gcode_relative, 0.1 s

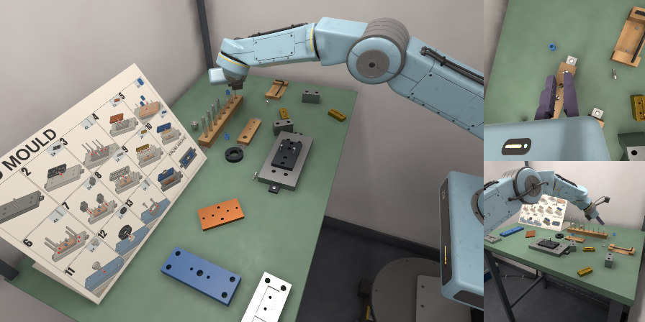R 819 -151 91, 33 -57 -75, -86 -50 0, 13. Camera 440 576 570, 33 -62 -71, -91 -41 -6

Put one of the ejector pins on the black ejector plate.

G91 G1 X1.9 Y-2.6 Z-9.1
